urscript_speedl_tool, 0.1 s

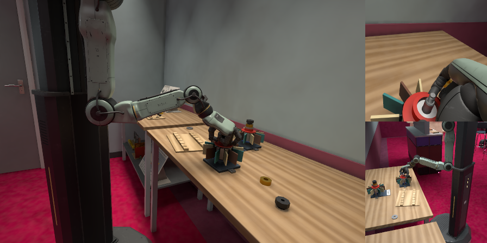R 198 271 724, 17 93 32, 88 0 -47, 26, tips 22 25 129, 22 88 130, 8 54 75, -14 51 68. Base. Camera 372, 1 24 97, 100 -6 0

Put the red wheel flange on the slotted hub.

speedl(in_tool([-0.006, 0.000, 0.018, 0.00, 0.00, 0.00]), a=5)
rq_move(230)
set_thumb([0.000, 0.000, 0.000])
set_index([0.000, 0.000, 0.000])
set_middle([0.000, 0.000, 0.000])
set_ring([0.000, 0.000, 0.000])
set_base([0.000, 0.000, 0.00])
